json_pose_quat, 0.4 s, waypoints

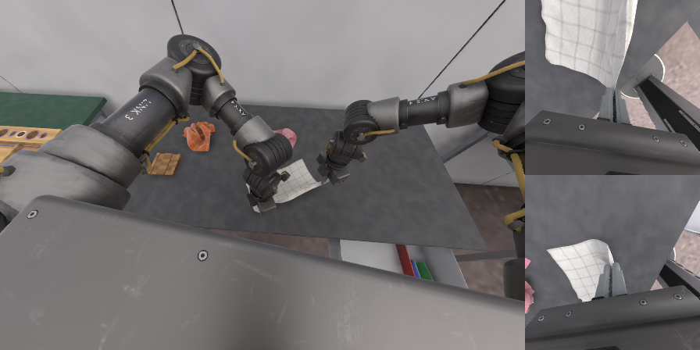R 473 -148 936, 0 1 -100, -83 -56 0, 2. L 321 58 937, 0 -1 -100, -83 -56 0, 2. Base. Head 12 60. Camera 115 13 1524, 49 10 -87, 21 -98 0
{"right": {"position": [0.473, -0.148, 0.936], "rotation": [0.003, -0.882, 0.471, 0.002], "gripper": 0.002}, "left": {"position": [0.321, 0.058, 0.937], "rotation": [0.003, 0.884, -0.468, 0.002], "gripper": 0.002}, "base": [0.000, 0.000, 0.000], "head": [0.210, 1.048]}

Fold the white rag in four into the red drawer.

{"right": {"position": [0.504, -0.128, 0.929], "rotation": [0.002, -0.882, 0.471, 0.002], "gripper": 0.000}, "left": {"position": [0.353, 0.078, 0.929], "rotation": [0.003, 0.884, -0.467, 0.002], "gripper": 0.000}}
